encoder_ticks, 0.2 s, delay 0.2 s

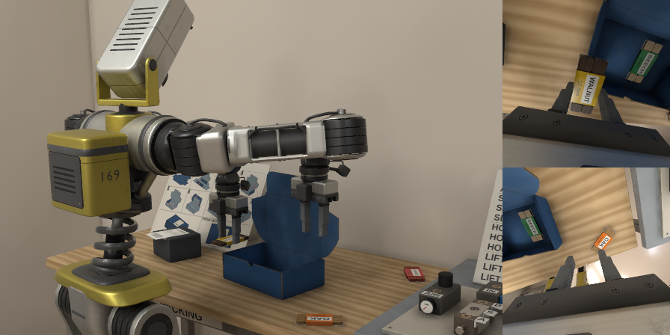R joints 102 61 -108 119 91 -81 59, 381 -246 203, 0 0 -100, -4 -100 0, 44. L joints 87 28 -107 105 83 -73 78, 397 82 117, -1 0 -100, 1 -100 0, 45. Torso joints 476. Base. Camera -778 -1269 617, 67 72 -17, 73 -69 -2
3208,2742,820,3401,3088,1130,2723,44,3041,2369,834,3239,2994,1212,2939,45,476,0,0,2048

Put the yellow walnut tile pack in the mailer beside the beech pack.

3208,2742,820,3401,3089,1130,2723,44,3000,2192,868,2995,3021,1204,2847,42,476,0,0,2048
